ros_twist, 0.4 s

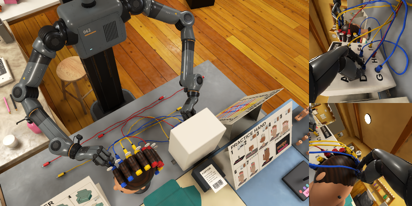R 672 -275 261, 73 34 -59, 33 58 74, 0, tips 13 35 123, 24 56 125, 6 45 64, -14 43 57. L 669 191 121, 74 -5 -67, -13 97 -21, 0, tips 16 -36 123, 24 -58 125, 6 -45 63, -14 -43 56. Camera 1030 -275 1196, -45 29 -84, 56 83 -1

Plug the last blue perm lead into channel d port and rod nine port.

right_twist: {linear: {x: -0.017, y: -0.008, z: 0.011}, angular: {x: 0.00, y: 0.00, z: 0.00}}
right_gripper: {position: 0.003}
right_thumb: {thumb_x: -0.008, thumb_y: -0.038, thumb_z: 0.010}
right_index: {index_x: 0.002, index_y: 0.036, index_z: 0.014}
right_middle: {middle_x: 0.000, middle_y: 0.000, middle_z: 0.000}
right_ring: {ring_x: 0.000, ring_y: 0.000, ring_z: 0.000}
left_twist: {linear: {x: -0.016, y: 0.000, z: 0.012}, angular: {x: 0.00, y: 0.00, z: 0.00}}
left_gripper: {position: 0.003}
left_thumb: {thumb_x: -0.005, thumb_y: 0.034, thumb_z: 0.008}
left_index: {index_x: 0.003, index_y: -0.038, index_z: 0.013}
left_middle: {middle_x: 0.000, middle_y: 0.000, middle_z: 0.000}
left_ring: {ring_x: 0.000, ring_y: 0.000, ring_z: 0.000}
